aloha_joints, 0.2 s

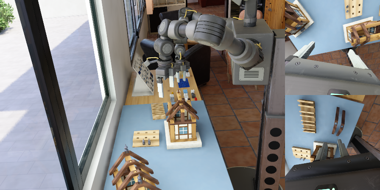R joints 105 20 -114 118 -67 4 61, 445 -144 256, 0 0 -100, -81 -58 0, 34. L joints 143 51 -133 116 -78 29 131, 441 400 433, 0 0 -100, -26 -97 0, 110. Torso joints 818. Base. Camera 210 1583 978, 26 -87 -42, -97 -24 -10
[2.496, 0.886, -2.318, 2.016, -1.367, 0.499, 2.278, 1.00, 1.839, 0.348, -1.982, 2.068, -1.174, 0.077, 1.060, 0.31, 0.818, 0.000, 0.000, 0.000]

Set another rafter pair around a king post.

[2.504, 0.885, -2.317, 2.013, -1.372, 0.506, 2.274, 1.00, 1.748, 0.375, -2.037, 2.045, -1.140, -0.028, 1.150, 0.31, 0.815, 0.000, 0.000, 0.000]
